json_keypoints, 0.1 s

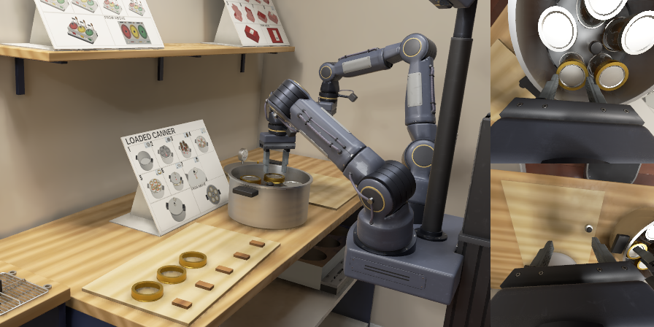R 431 -339 232, 0 0 -100, -17 99 0, 76. L 502 -95 140, 0 0 -100, 66 75 0, 53. Base. Camera -241 1505 613, 46 -85 -25, -87 -49 7
{"right": {"points": [431.4, -339.5, 352.0, 439.2, -386.2, 231.8, 422.9, -292.1, 232.2]}, "left": {"points": [502.0, -95.5, 260.2, 526.1, -67.9, 140.2, 477.6, -122.7, 140.2]}, "base": [0.0, 0.0, 0.000]}

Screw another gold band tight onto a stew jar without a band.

{"right": {"points": [431.2, -339.5, 351.9, 439.0, -386.2, 231.7, 422.7, -292.1, 232.0]}, "left": {"points": [502.6, -95.8, 260.0, 512.7, -60.5, 140.0, 492.0, -130.6, 139.9]}, "base": [0.0, 0.2, 0.000]}
